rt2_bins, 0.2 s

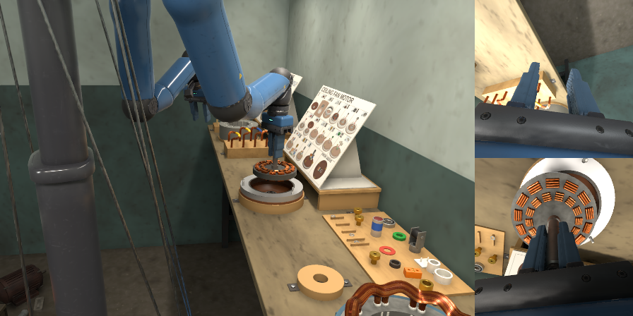R 474 119 163, 0 -1 -100, -20 98 -1, 16. L 346 461 213, 19 18 -97, -67 74 1, 40. Base. Camera -80 -847 515, 38 87 -32, 92 -40 2

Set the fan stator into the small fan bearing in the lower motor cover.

0 131 141 126 128 128 137 253 128 128 128 128 128 128 147 128 128 128
